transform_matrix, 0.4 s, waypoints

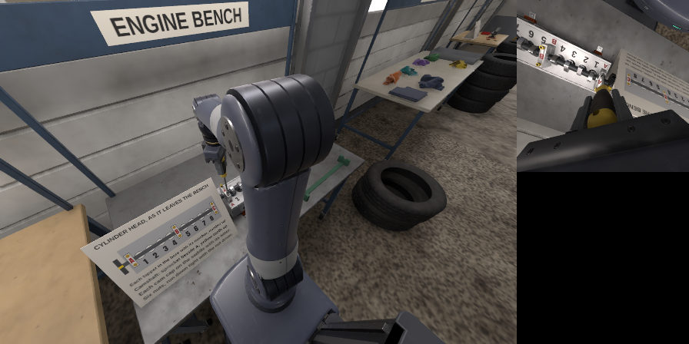R 413 -77 326, 0 0 -100, -66 75 0, 33. Base. Head -40 48. Camera 0 102 778, 51 -43 -74, -65 -76 0
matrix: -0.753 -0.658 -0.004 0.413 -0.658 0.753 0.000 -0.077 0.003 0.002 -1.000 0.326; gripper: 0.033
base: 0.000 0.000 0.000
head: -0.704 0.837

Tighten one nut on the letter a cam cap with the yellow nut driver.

matrix: -0.680 -0.733 -0.004 0.414 -0.733 0.680 -0.002 -0.077 0.004 0.002 -1.000 0.331; gripper: 0.000
head: -0.701 0.837
